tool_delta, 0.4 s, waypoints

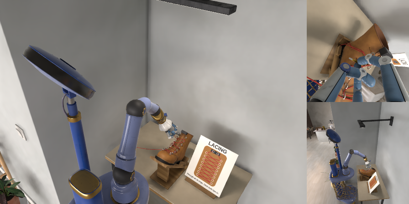R 154 1133 1230, 51 86 2, 71 -40 -58, 13, tips 0 27 98, 9 3 134, -7 3 132. Base. Camera 2174, 1 57 82, 100 -2 0

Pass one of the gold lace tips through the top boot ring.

R501520487541520517487t500500500i497500499m504499497
